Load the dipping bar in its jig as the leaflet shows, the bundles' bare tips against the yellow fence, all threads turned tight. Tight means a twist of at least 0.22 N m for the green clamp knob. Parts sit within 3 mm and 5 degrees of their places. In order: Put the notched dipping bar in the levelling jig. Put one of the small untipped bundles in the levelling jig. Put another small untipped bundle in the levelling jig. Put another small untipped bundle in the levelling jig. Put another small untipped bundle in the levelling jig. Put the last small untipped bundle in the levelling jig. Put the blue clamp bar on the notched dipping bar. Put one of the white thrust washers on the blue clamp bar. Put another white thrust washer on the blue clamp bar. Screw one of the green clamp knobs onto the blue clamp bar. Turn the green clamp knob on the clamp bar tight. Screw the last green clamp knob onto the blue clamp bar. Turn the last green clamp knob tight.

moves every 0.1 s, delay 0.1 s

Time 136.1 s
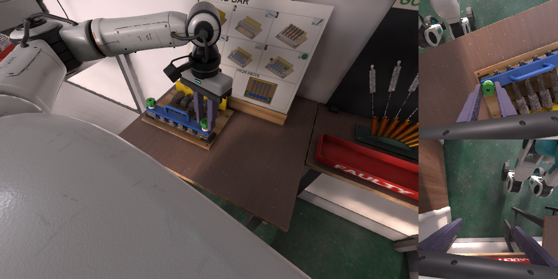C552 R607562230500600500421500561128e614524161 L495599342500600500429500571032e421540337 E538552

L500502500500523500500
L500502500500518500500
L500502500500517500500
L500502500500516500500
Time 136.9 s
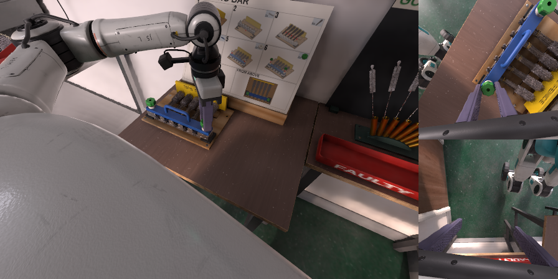C552 R607562230500600500421500561128e614524161 L496599342500600500475500597032e421540337 E538552

L500502500500456500500
L500500500500447500500
L500499500500445500500
L500500500500445500500
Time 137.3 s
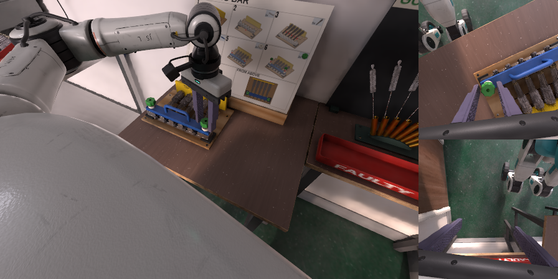C552 R607562230500600500421500561128e614524161 L495599342500600500422500563042e421540337 E538552

L500500500500445500500
L500500500500445500500e500498500
L500500500500445500500
L500500500500445500500
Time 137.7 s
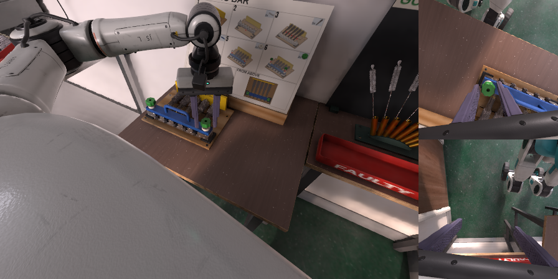C552 R607562230500600500421500561128e614524161 L495599342500600500401500484042e421540337 E538552

L500500500500446500500
L500500500500446500500
L500500500500445500500
L500500500500445500500e500498500
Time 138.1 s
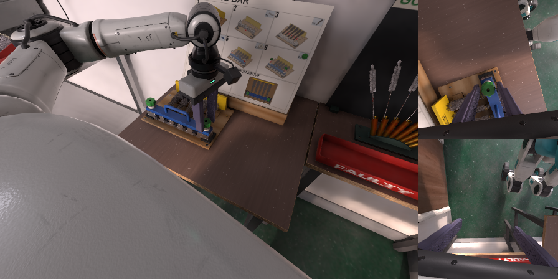C552 R607562230500600500421500561128e614524161 L495599342500600500445500417042e421540337 E538552

L500500500500445500500
L500500500500445500500
L500500500500445500500
L500500500500445501500
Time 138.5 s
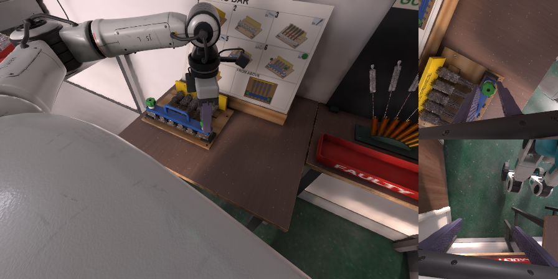C552 R607562230500600500421500561128e614524161 L495600342500600499525499403042e421540337 E538552

L500500500500445501500
L500500500500445500500e500497500
L500500500500446500500
L500500500500446500500
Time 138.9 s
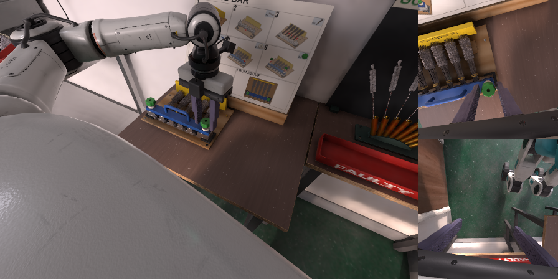C552 R607562230500600500421500561128e614524161 L495599342500600499588500453042e421540337 E538552

L500500500500445500500
L500500500500445501500
L500500500500445501500
L500500500500445500500
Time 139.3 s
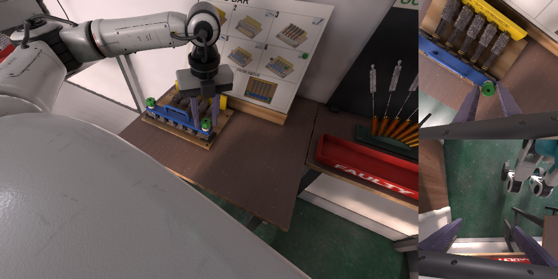C552 R607562230500600500421500561128e614524161 L495599342500600499594500533042e421541337 E538552

L500500500500445500500e500497500
L500500500500445501500
L500500500500449501460
L500501500500469500460
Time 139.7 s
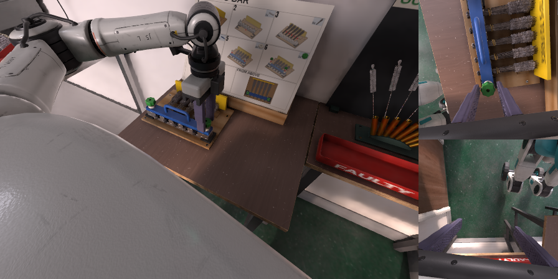C552 R607562230500600500421500561128e614524161 L495599342500600500539500592042e421540337 E538552

L500500500500490500460
hold
L500500500500500500500
L500500500500500500490
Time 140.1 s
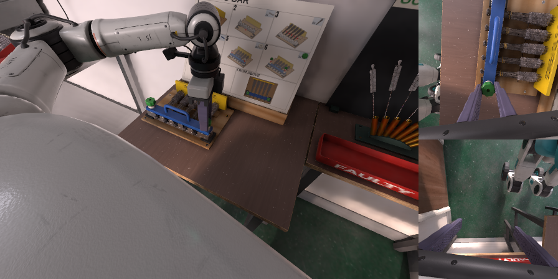C552 R607562230500600500421500561128e614524161 L495599342500600500522500598030e421540337 E538552

L500500500500500500490
L500500500500500500490
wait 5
L500500500500523500500
L500500500500546500500
L500500500500554500500
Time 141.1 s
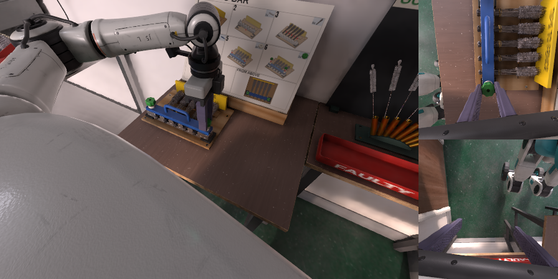C552 R607562230500600500421500561128e614524161 L495599342500600500544500590030e421540337 E538552

L500500500500555500500
L500500500500555500500
L500500500500555500500e499497500
L500500500500555500500
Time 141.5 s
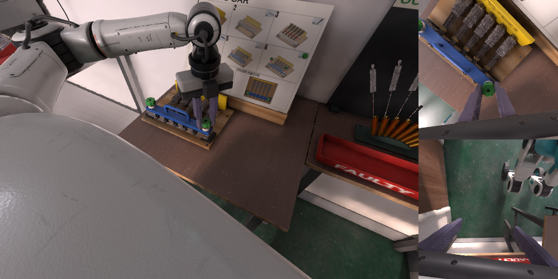C552 R607562230500600500421500561128e614524161 L495599342500600500596500528030e421541337 E538552

L500500500500555500500
L500500500500555500500
L500500500500555500500
L500500500500555500500
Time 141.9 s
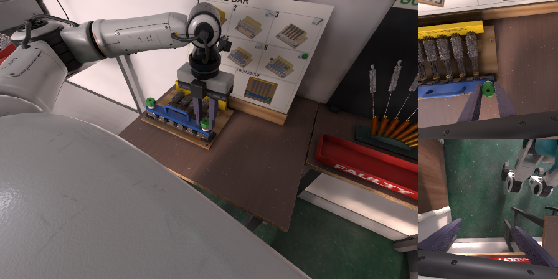C552 R607562230500600500421500561128e614524161 L496600342500600500585500448030e421541337 E538552

L500500500500555500500e499496500
L499500500500555500500
L499500500500555500500
L499500500500555500500
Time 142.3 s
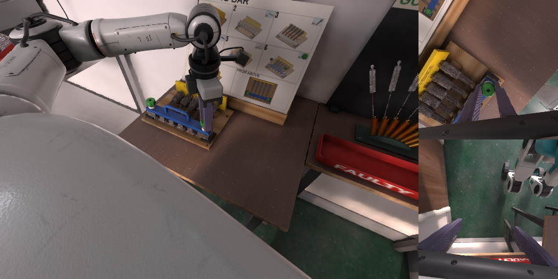C552 R607562230500600500421500561128e614524161 L495600342500600500519500402030e421540337 E538552

L500500500500552500500
L500500500500539500500
L500500500500526500500
L499500501500519500500
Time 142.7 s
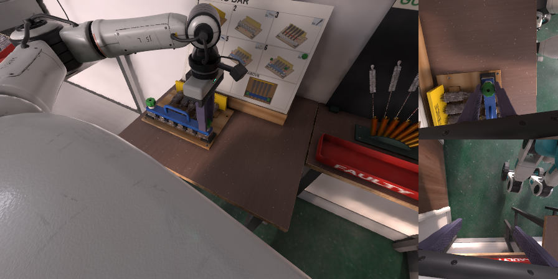C552 R607562230500600500421500561128e614524161 L496600342500600500454500411030e421540337 E538552

L499500501500518500500
L499500501500518500500
L500500501500518500500
L500500501500518500500
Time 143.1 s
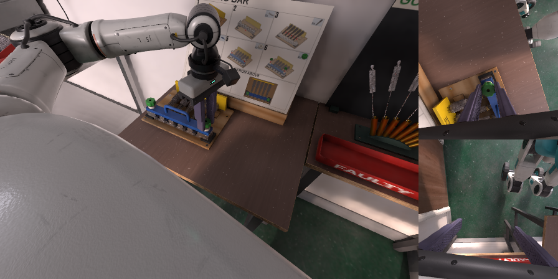C552 R607562230500600500421500561128e614524161 L495600342500600500431500428030e421541337 E538552

L500500501500518500500
L500500501500518500500
L500500501500518500500
L499500500500518500500e499495500
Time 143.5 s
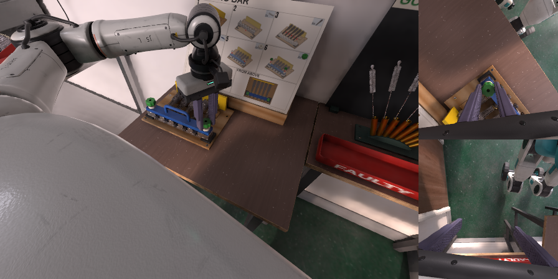C552 R607562230500600500421500561128e614524161 L496600342500600500414500450030e421541337 E538552

L499500500500520500500
L500500500500533500500
L500500500500547500500
L500500500500553500500
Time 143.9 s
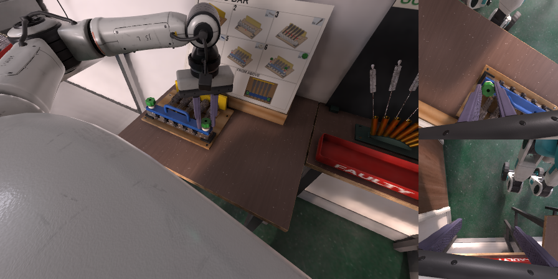C552 R607562230500600500421500561128e614524161 L496599342500600500400500490030e421539337 E538552

L500500500500555500500
L500500500500555500500
L500500500500555500500
L500500500500555500500
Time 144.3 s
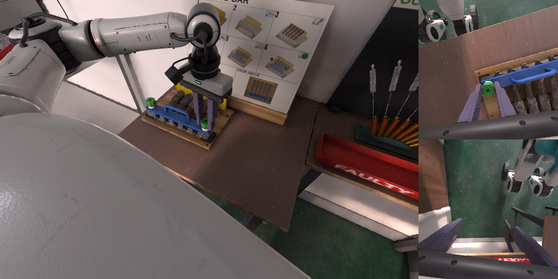C552 R607562230500600500421500561128e614524161 L495600342500600500425500567030e421540337 E538552

L500500500500551500512e499497500
L500500500500532500500
L500500500500512500500
hold
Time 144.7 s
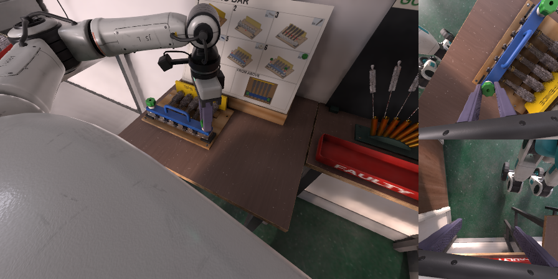C552 R607562230500600500421500561128e614524161 L495600342500600500476500597034e421539337 E538552

hold
hold
L500500500500498500500
L500500500500492500500
L500500500500486500500
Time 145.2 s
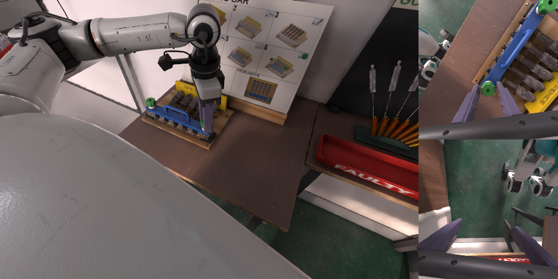C552 R607562230500600500421500561128e614524161 L495600342500600500474500597042e421540337 E538552

L500500500500482500500
L500500500500482500500
L500500500500482500500
L500500500500479500500
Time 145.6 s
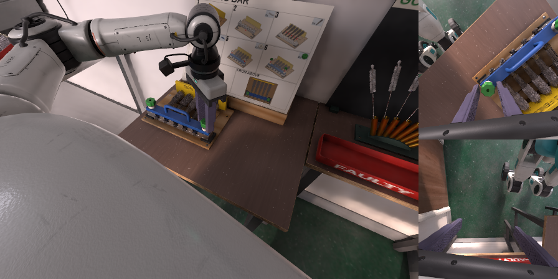C552 R607562230500600500421500561128e614524161 L495600342500600500450500587042e421540337 E538552

L500500500500467500500
L500500500499453500500
L500500500499446500500
L500501500500445500500e500498500
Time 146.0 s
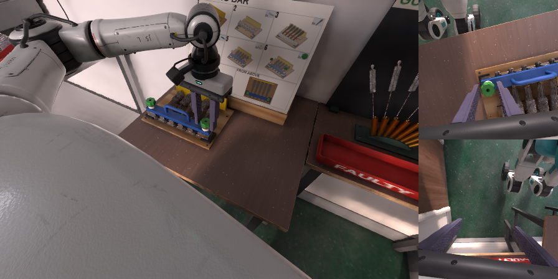C552 R607562230500600500421500561128e614524161 L495600342500600499411501545042e421540337 E538552

L500500500500445500500
L500500500500445500500
L500500500500446500500
L500500500500448500500
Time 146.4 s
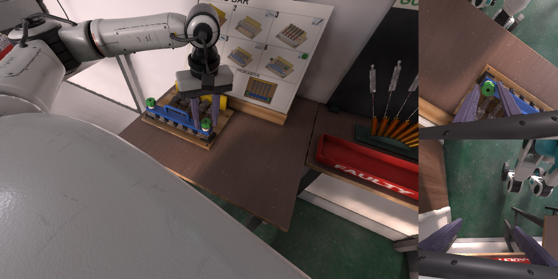C552 R607562230500600500421500561128e614524161 L495600343500600500406500465042e421540336 E538552

L500500500500460500500
L500500500500474500500
L500500500500481500500
L500500500500482500500
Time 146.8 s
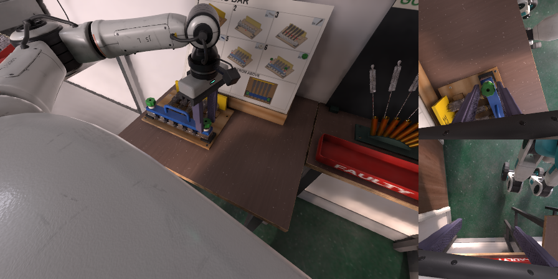C552 R607562230500600500421500561128e614524161 L495600342500600500438500422042e421541336 E538552

L501500500500482500500
L500500500500480500500e499496500
L500500500500467500500
L500499500500453500500
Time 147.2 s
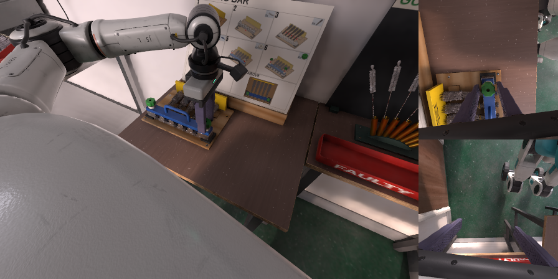C552 R607562230500600500421500561128e614524161 L495600343500600500466500406042e421540337 E538552

L500500500500447500500
L500500500500448500500
L500500500500461500500
L500500500500474500500
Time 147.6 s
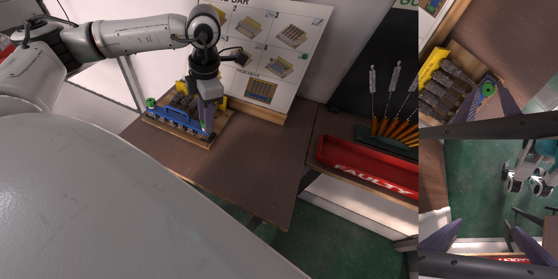C552 R607563230500600500421500561128e614524161 L495600342500600500539500408042e421541337 E538552

L500500500500480500500
L500500500500482500500
L500500500500483500500
L500500500500480500500
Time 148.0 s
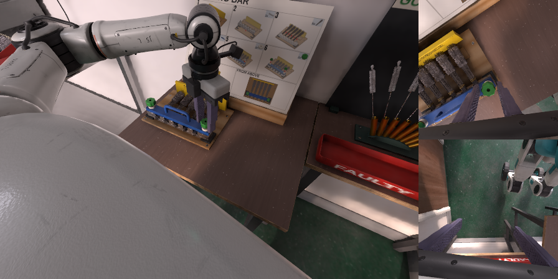C552 R607563230500600500421500561128e614524161 L495600342500600500565500424042e421541337 E538552

L500500500500467500500e499498500
L500501500500453500500
L500500500500446500500
L500500500500445500500
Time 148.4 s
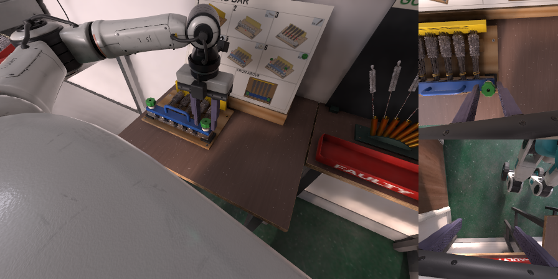C552 R607562230500600500421500561128e614524161 L495600342500600500596500472042e421541337 E538552

L500500500500445500500
L500500500500448501500e502498501
L500500500500461501500
L500500500500474500500
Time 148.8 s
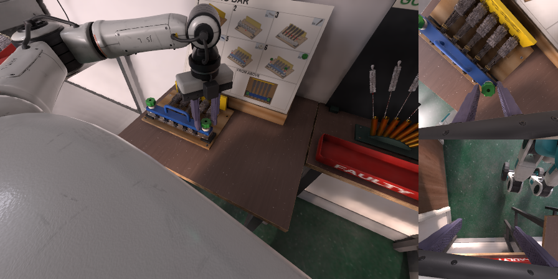C552 R607562230500600500421500561128e614524161 L495600342499600500588500548042e421541337 E538552

L500500500500481500500
L500500500500482500500
L500500500500482500500
L500500500500480500500
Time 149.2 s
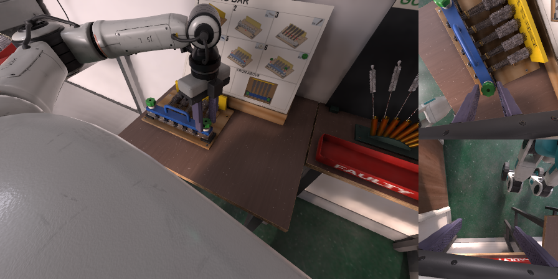C552 R607562230500600500421500561128e614524161 L495600342500600500569500572042e421541337 E538552

L500500500500467500500
L500500500500457500460
L500500500500470500460
L500500500500489500460
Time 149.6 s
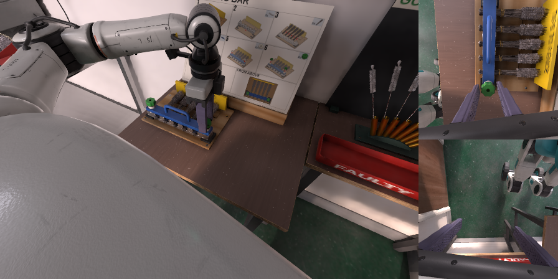C552 R607562230500600500421500561128e614524161 L495600342500600500526500596042e421541337 E538552

hold
hold
L500500500500500500467
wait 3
L500500500500523500500
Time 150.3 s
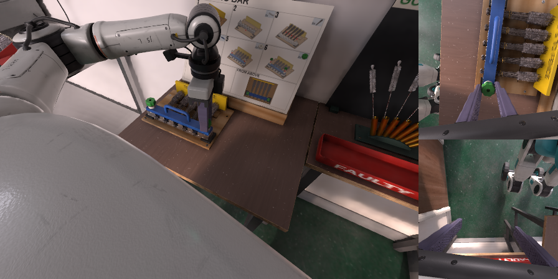C552 R607562230500600500421500561128e614524161 L496600342500600500522500598032e421541337 E538552

L500500500500547500500e499497500
L500500500500555500500
L500500500500554500500
L500500500500554500500
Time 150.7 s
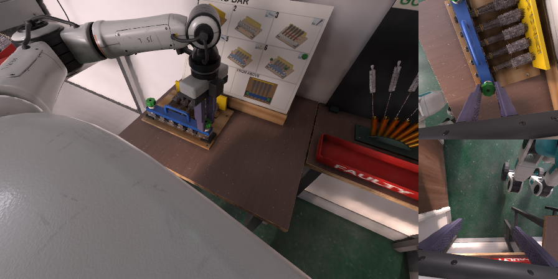C552 R607562230500600500421500561128e614524161 L495600342500600500570500571032e421541337 E538552

L500500500500555500500
L500500500500555500500
L500500500500555500500e499498500
L499500500500555500500
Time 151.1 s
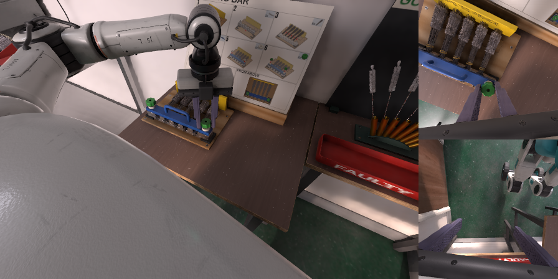C552 R607562230500600500421500561128e614524161 L496600342500600500600500497032e421541337 E538552

L499500500500555500500
L500500500500555500500
L500500500500555500500
L500500500500555500500e499497500
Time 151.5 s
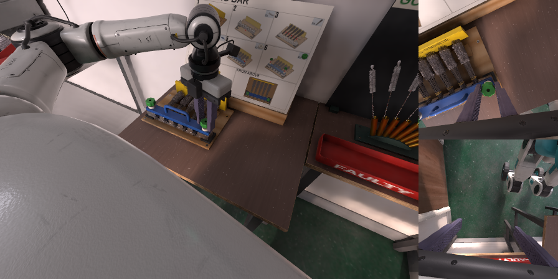C552 R607562230500600500421500561128e614524161 L495600342500600500565500424032e421541337 E538552

L500500500500555500500
L500500500500555500500
L500500500500555500500
L500500500500555500500
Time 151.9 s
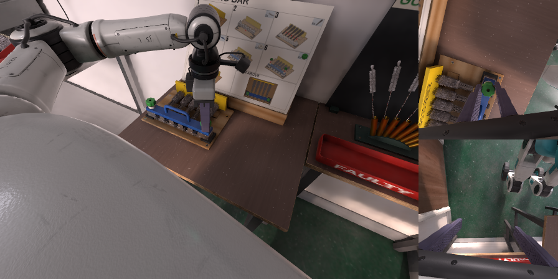C552 R607562230500600500421500561128e614524161 L496600342500600500487500401032e421540337 E538552

L500500500500555500500
L500500500500555500500e499497500
L500500500500555500500
L500500500500554500500
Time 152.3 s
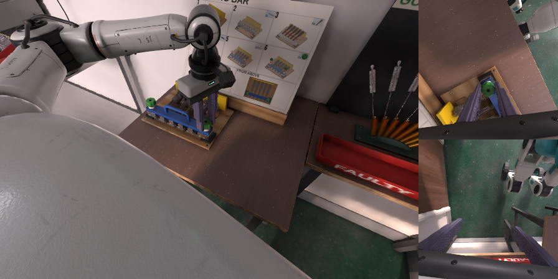C552 R607562230500600500421500561128e614524161 L496600342500600500418500443032e421540337 E538552

L500500500500554500500
L500500500500555500500
L500500500500555499500
L500500500500555499500
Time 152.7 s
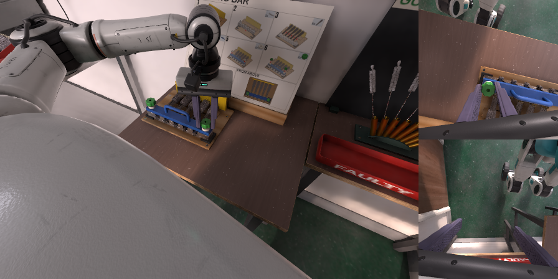C552 R607562230500600500421500561128e614524161 L496600342500600500402500521032e421540337 E538552

L500500500500555500500e498496500
L500500500500555500500
L500500500500551500510
L500500500500532500500
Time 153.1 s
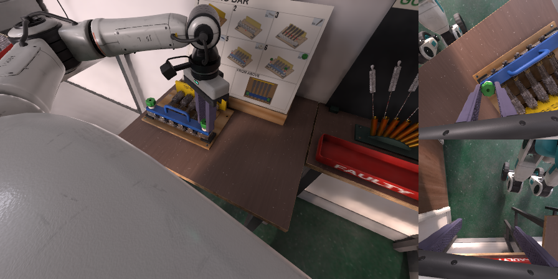C552 R607562230500600500421500561128e614524161 L496600342500600500450500587032e421539337 E538552

L500500500500508500500
L500500500500479500500
L500500500500456500500
L500500500500447500500
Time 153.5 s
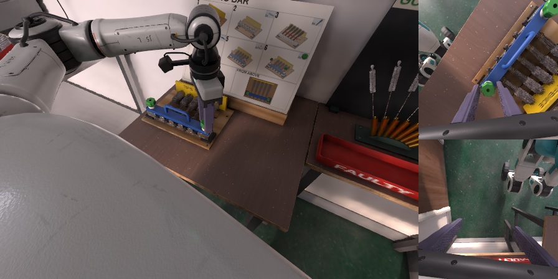C552 R607562230500600500421500561128e614524161 L495600342500600500463500593042e421540337 E538552

L500500500500445500500
L500501500500445500500
L500501500500445499500e497498499
L500500500500445499500
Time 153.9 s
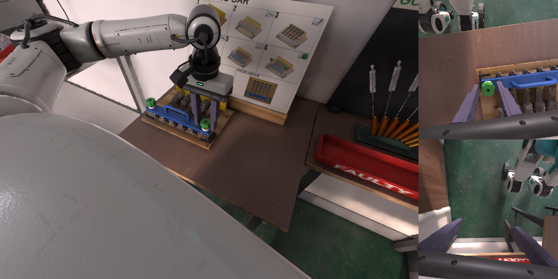C552 R607562230500600500421500561128e614524161 L495600342500600500407500536042e421541337 E538552

L500499500500445500500
L500500500500445500500
L500500500500446500500
L500500500500446500500
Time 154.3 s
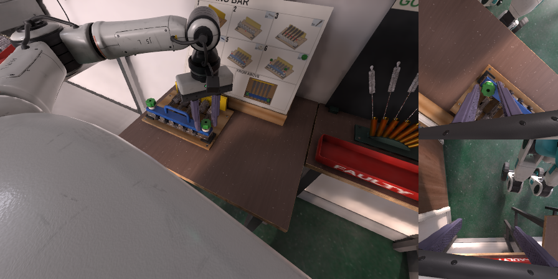C552 R607563230500600500421500561128e614524161 L495601342500600501411501455042e421541336 E538552

L500500500500445500500e499499500
L500500500500445500500
L500500500500445500500
L500500500500445499500
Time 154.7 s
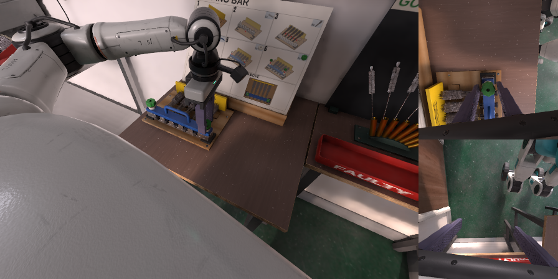C552 R607563230500600500421500561128e614525161 L495601343500600501472501404042e421541337 E538552

L500500500500445499500e500499500
L500500500500445500500
L500500500500445500500
L500500500500446500500
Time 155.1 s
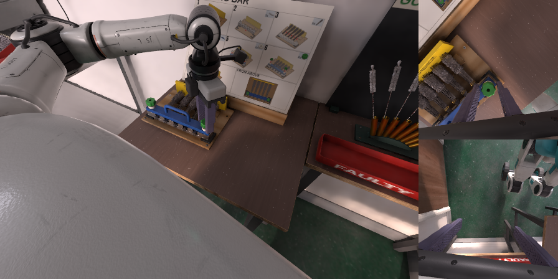C552 R607562230500600500421500561128e614524161 L495600343500600500553501415042e421541337 E538552

L500500500500446500500
L500500500500445500500e499497500
L500500500500445500500
L500500500500445500500
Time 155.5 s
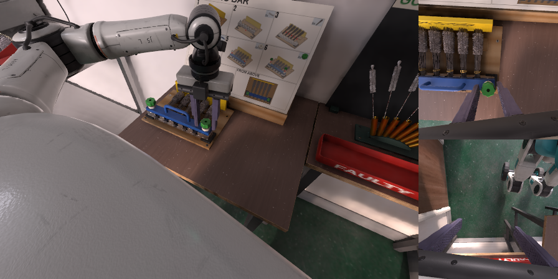C552 R607562230500600500421500561128e614524161 L495600342500600500598500481042e421541337 E538552

L500500500500445500500
L500500500500445500500
L500500500500445500500
L500500500500445500500
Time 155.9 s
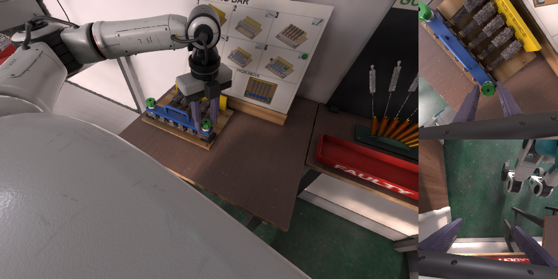C552 R607563230500600500421500561128e614524161 L495600342500600500580500560042e421541337 E538552

L500500500500449500460e499498500
L500500500499469500460
L500500500499490500460
hold
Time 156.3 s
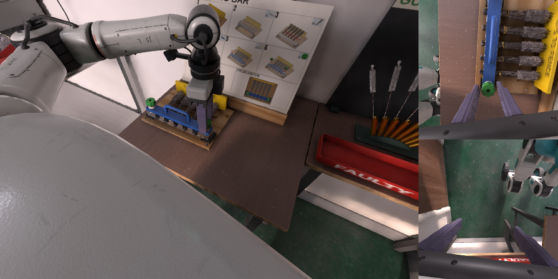C552 R607562230500600500421500561128e614524161 L495600343500600500524500597042e421541337 E538552

hold
L500500500500500500467
hold
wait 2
L500500500500523500500
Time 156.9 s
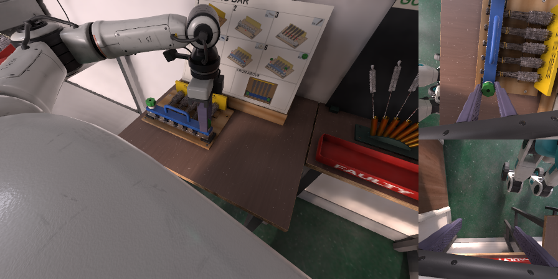C552 R607562230500600500421500561128e614524161 L495600342500600499523501597032e421541336 E538552

L500500500501546500500
L500500500501554499500
L500500500500554499500
L500500500500555499500
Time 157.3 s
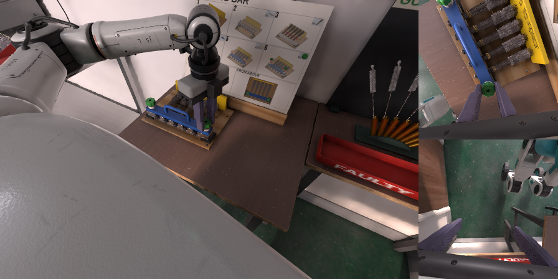C552 R607562230500600500421500561128e614524161 L495600342500600500577500564032e421541336 E538552

L500500500500555499500e500496500
L500500500500555499500
L500500500500555499500
L500500500500554499500
